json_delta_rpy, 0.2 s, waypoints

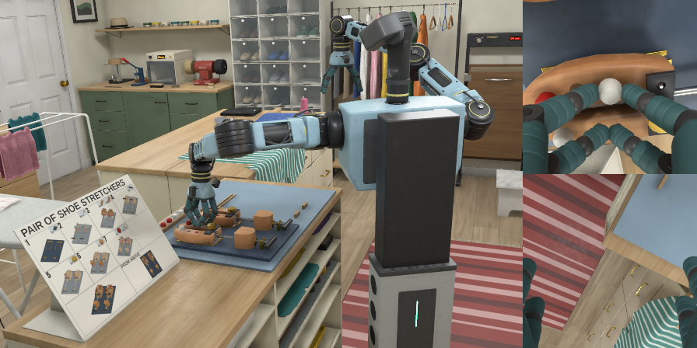R 463 58 1296, 1 1 -100, 0 100 1, 112, tips 19 -66 131, 19 66 131, -19 66 131, -19 -66 131. L 139 584 957, -11 8 -99, -62 -79 0, 14, tips 18 15 131, 19 -15 130, -19 -8 128, -19 6 128. Base. Camera -1408 498 1605, 95 -7 -31, -9 -99 -5

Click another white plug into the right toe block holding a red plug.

{"right": {"position": {"x": 0.1, "y": 0.2, "z": -0.2}, "index": {"index_x": 0.0, "index_y": -0.1, "index_z": 0.0}, "middle": {"middle_x": 0.0, "middle_y": -0.1, "middle_z": 0.0}, "ring": {"ring_x": 0.0, "ring_y": 0.1, "ring_z": 0.0}}, "left": {"position": {"x": 0.5, "y": 0.3, "z": 1.9}, "grip": 0.17, "thumb": {"thumb_x": 0.0, "thumb_y": 2.5, "thumb_z": 0.0}, "index": {"index_x": 0.0, "index_y": -2.6, "index_z": 0.0}, "middle": {"middle_x": 0.0, "middle_y": -2.6, "middle_z": 0.0}, "ring": {"ring_x": 0.0, "ring_y": 2.6, "ring_z": 0.1}}, "base": {"forward": -0.1, "left": -0.1, "turn_left": 0.0}}
